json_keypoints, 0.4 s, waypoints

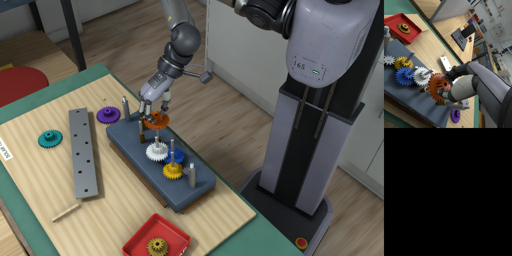R 426 -243 1024, 0 0 -100, 96 -29 1, 18, tips 12 24 104, 20 55 105, 5 55 105, -8 36 46. Base. Camera 928 239 1730, -54 -40 -74, -60 80 1
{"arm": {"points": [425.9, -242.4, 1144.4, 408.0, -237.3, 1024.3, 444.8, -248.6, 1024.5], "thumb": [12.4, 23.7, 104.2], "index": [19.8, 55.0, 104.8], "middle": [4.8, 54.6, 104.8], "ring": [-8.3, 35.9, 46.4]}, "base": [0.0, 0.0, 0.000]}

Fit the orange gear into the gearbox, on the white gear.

{"arm": {"points": [427.6, -241.0, 1137.4, 416.0, -238.7, 1017.4, 438.5, -245.4, 1017.4], "thumb": [13.6, 36.3, 100.9], "index": [18.3, 48.5, 102.8], "middle": [5.2, 49.4, 102.8], "ring": [-8.3, 35.9, 46.3]}, "base": [-0.1, 0.0, 0.000]}
